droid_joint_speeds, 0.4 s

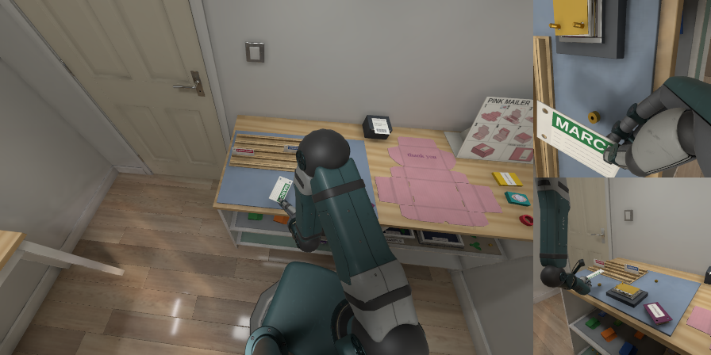R joints -44 61 137 -69 150, 379 318 88, 47 88 -8, 31 -25 -92, 0, tips 15 42 124, 22 53 125, 3 52 125. Torso joints 756. Base. Head 26 57. Camera 1 204 875, 49 24 -84, 44 -90 0

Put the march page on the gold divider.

[-0.01, 0.00, 0.01, -0.01, 0.01, 1.00, 0.000, 0.000, 0.000, 0.000, 0.000, 0.000, 0.000, 0.000, 0.000, 0.000, 0.165, 0.011, 0.352, 0.00, 0.00]
